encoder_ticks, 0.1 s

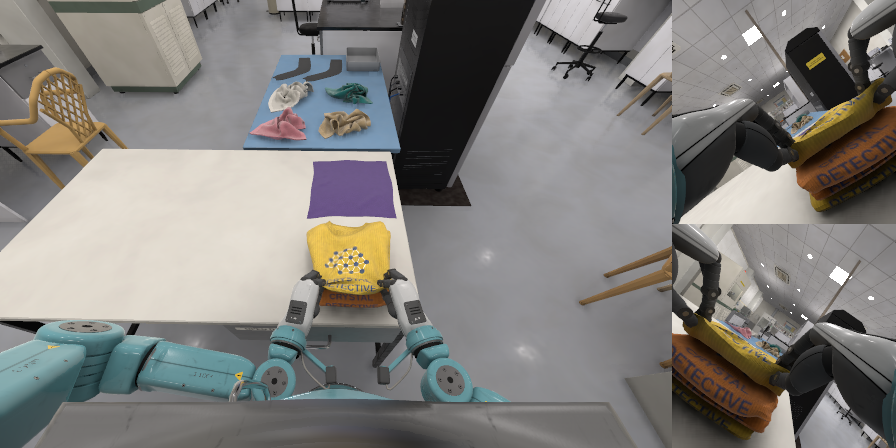R joints -12 34 -47 118 -76 -41 99, 359 -110 909, 66 22 -71, 72 5 69, 3, tips 16 34 124, 22 51 126, 6 53 125. L joints 35 30 -104 112 -58 -84 109, 359 38 910, 67 -22 -71, -72 5 -69, 2, tips 16 -35 124, 22 -51 126, 9 -51 126. Torso joints 398. Base. Head 0 52. Camera 116 0 1448, 62 0 -79, 0 -100 0
1913,2431,1513,3387,1186,1584,3174,3,16,34,124,22,51,126,6,53,125,2447,2387,865,3327,1387,1092,3289,2,16,-35,124,22,-51,126,9,-51,126,398,0,0,2048,2048,2639

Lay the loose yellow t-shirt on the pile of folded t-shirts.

1900,2432,1510,3383,1143,1580,3205,0,19,70,107,18,24,112,5,43,119,2436,2384,858,3322,1363,1082,3292,0,20,-70,107,19,-27,114,5,-39,119,398,0,0,2048,2047,2639
